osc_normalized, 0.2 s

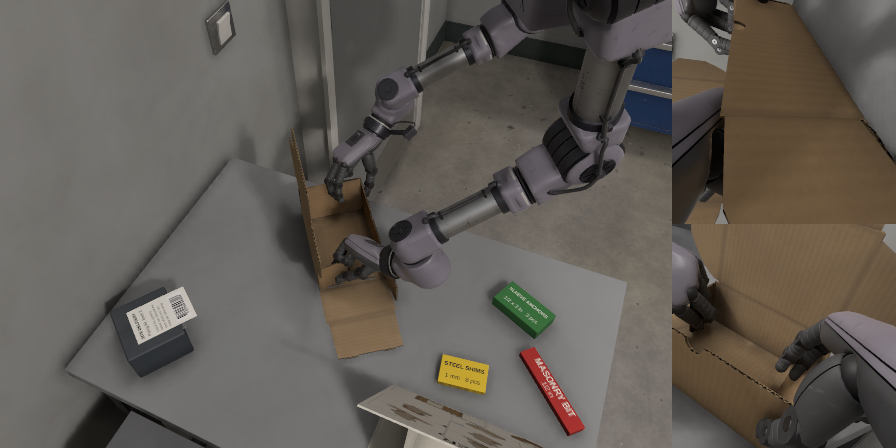R 257 -123 57, 14 37 -92, 95 20 22, 50, tips 17 16 124, 24 81 126, 5 82 125, -11 41 66, -27 38 59. L 326 56 22, 69 0 -72, -12 99 -12, 0, tips 9 -39 124, 21 -50 125, 5 -50 124, -12 -44 55, -28 -41 51. Base. Camera 424 706 1012, -9 -62 -78, -98 21 -5

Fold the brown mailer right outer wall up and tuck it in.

[0.006, -0.018, -0.009, -0.022, 0.016, -0.027, -0.04, -0.002, -0.006, 0.001, 0.000, 0.000, 0.000, 0.000, -0.006, 0.001, 0.000, 0.000, 0.000, 0.000, 0.000, 0.000, 0.000, 0.000, 0.000, 0.000, 0.000, 0.000, 0.99, 0.000, 0.000, 0.000, 0.000, 0.000, 0.000, 0.000, 0.000, 0.000, 0.000, 0.000, 0.000, 0.000, 0.000, 0.000, 0.000, 0.000, 0.000]
